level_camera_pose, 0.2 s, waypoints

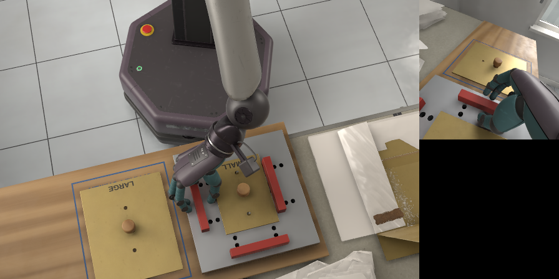R -20 1040 309, 9 93 -35, -97 0 -25, 32, tips 15 23 124, 24 71 125, 6 70 125, -10 40 66, -22 39 60. Camera 1094, 0 92 39, 100 0 0
R495760327509593465403500475032t500500500i500500500m500500500r500500500l500500500

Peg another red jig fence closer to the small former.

R495760327509593465403500475016t501514498i498493498m498493497l501500499
